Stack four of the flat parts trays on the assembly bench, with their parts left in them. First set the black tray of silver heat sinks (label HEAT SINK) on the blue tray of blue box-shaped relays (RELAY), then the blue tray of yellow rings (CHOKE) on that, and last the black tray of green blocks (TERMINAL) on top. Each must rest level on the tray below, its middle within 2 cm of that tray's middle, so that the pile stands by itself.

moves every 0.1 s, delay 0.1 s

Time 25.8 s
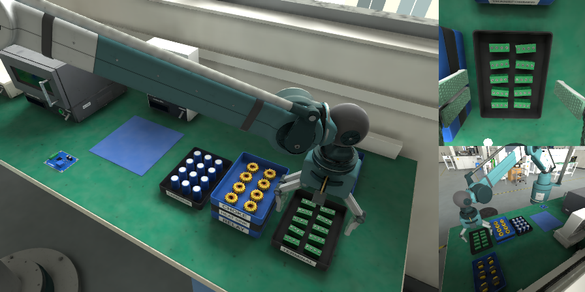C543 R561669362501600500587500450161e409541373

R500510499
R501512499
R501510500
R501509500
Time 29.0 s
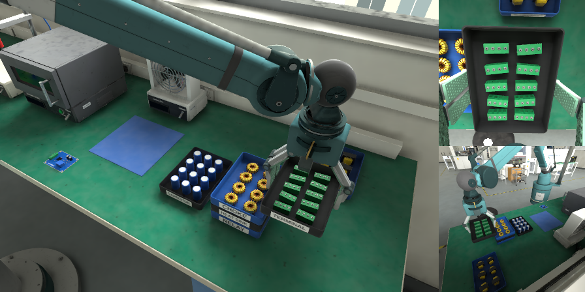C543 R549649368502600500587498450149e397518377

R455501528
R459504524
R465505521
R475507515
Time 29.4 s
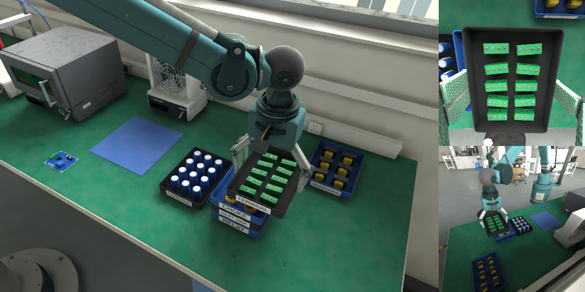C543 R530648380503600499587497450149e385502382

R484508509
R493507505
R498503503
hold
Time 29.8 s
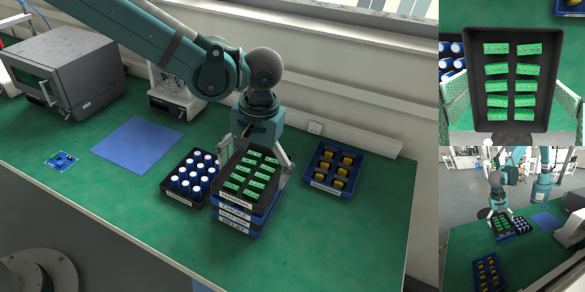C543 R522652384501600500587499450149e383499384

hold
R500504500
R500508500
R500508500
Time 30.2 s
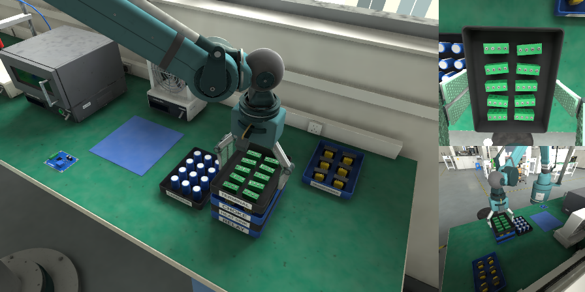C543 R522653385501600500587500450149e383499384

R500506500
R500504500
R500503500
hold
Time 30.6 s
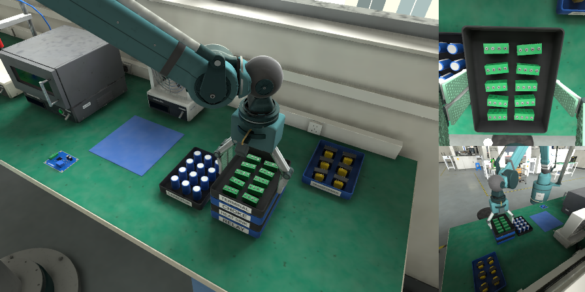C543 R522656385501600500587500450149e385501384

hold
R500501500500500500515
hold
hold
hold
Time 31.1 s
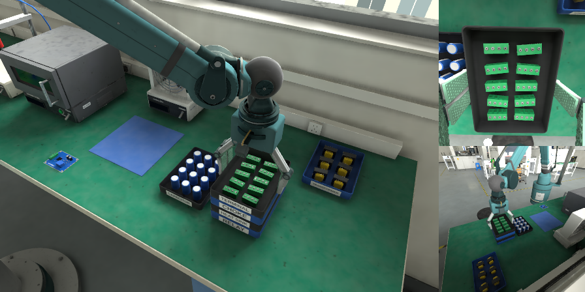C543 R522656384500600500587500450149e385501384

hold
hold
R500498500
R500490500
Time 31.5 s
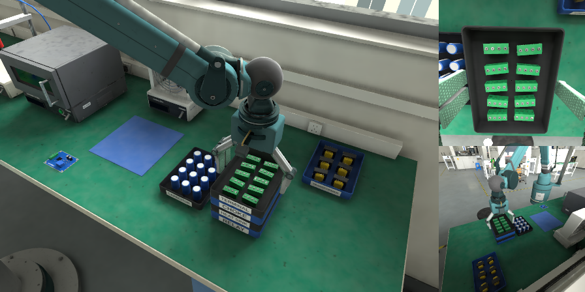C543 R522657385500600500587500450164e385501384

R500480500
R500466500
R500457500
R499457500
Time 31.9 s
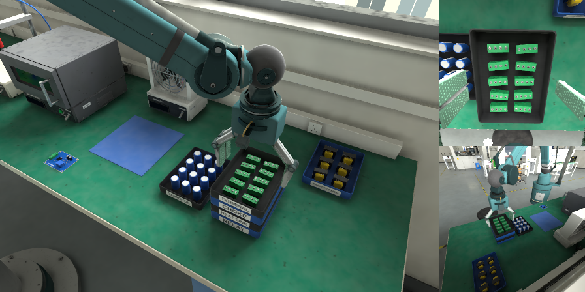C543 R522648385500600500587500450164e382498384

R500463500
R500472500
R500482500
R501492500
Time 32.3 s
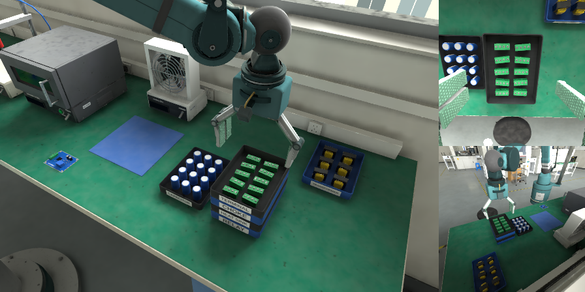C543 R521631385500600500587500450164e376491384

R500498500
hold
hold
hold
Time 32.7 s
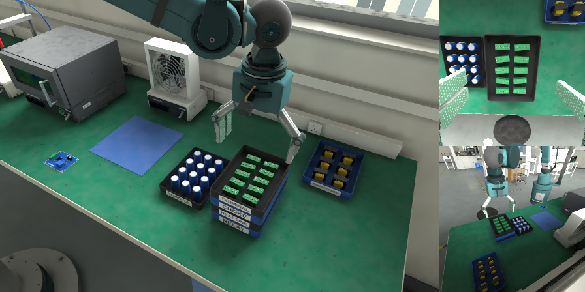C543 R522629385500600500587500450164e375491384

hold
hold
hold
hold
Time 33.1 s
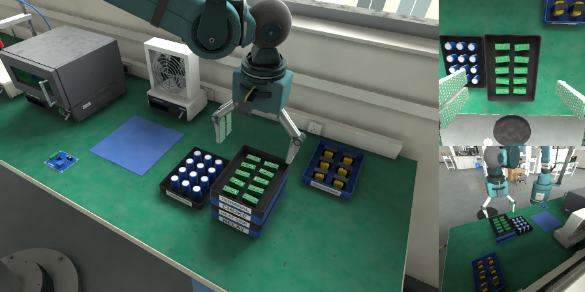C543 R522629385500600500587500450164e375491384

hold
hold
hold
hold
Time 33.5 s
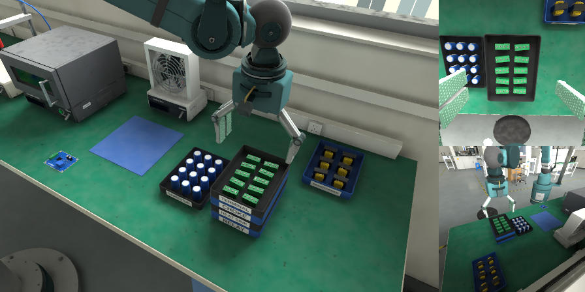C543 R522629385500600500587500450164e375491384

done
